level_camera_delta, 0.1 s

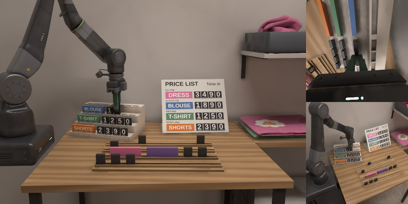R -166 303 1357, 0 100 0, 29 0 96, 11. Base. Camera 1225, 0 20 98, 100 1 0

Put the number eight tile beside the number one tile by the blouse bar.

R500507500500500500489 B500500500
